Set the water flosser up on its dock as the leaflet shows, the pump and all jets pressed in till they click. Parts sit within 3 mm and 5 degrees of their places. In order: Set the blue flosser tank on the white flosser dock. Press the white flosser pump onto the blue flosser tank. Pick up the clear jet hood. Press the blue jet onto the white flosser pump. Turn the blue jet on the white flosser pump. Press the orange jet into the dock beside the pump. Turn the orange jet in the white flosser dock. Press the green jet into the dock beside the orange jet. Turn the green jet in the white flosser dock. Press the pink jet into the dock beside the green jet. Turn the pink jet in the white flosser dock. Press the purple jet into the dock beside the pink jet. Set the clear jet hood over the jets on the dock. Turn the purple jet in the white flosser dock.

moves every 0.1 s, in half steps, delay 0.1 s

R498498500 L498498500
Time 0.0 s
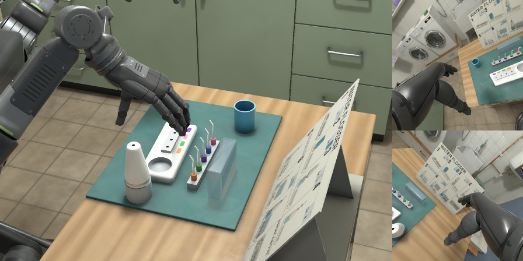C537 R475663475500600500599500488096t515488623i521606624m504606625r487607622l472604602e400660438 L470656594500600500401500512096t515512623i521394624m504394625r487393622l472396602e419643663

B501502495
B503506482
B505512465
B507517449
B509520439
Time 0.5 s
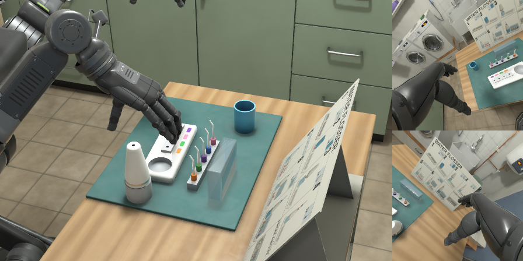C537 R469663467500600500598500478096t515488623i521606624m504606625r487607622l472604602e391660439 L475656586500600500402500522096t515512623i521394624m504394625r487393622l472396602e431643660

B510521434
L498498502 B510521435
B509520441
B507516452
R496496502 B505511467
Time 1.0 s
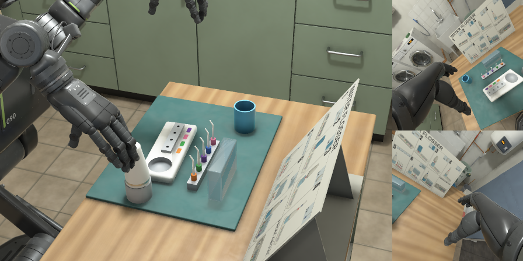C537 R452663453500600500590500457096t515488623i521606624m504606625r487607622l472604602e369660443 L485656568500600500410500543096t515512623i521394624m504394625r487393622l472396602e458643649

B502505484
hold
hold
hold
hold
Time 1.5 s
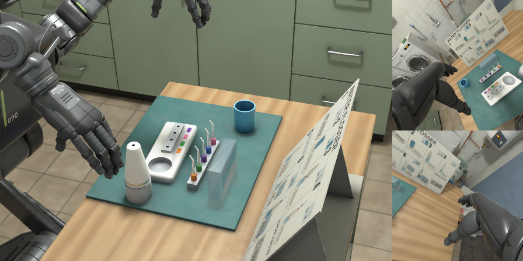C537 R449663451500600500589500454096t515488623i521606624m504606625r487607622l472604602e366659443 L485656565500600500411500546096t515512623i521394624m504394625r487393622l472396602e461643648

hold
hold
Li501500500r500505501
Lm501500500r500528499l501515506
Li502500500m502500500r501560478l505546502
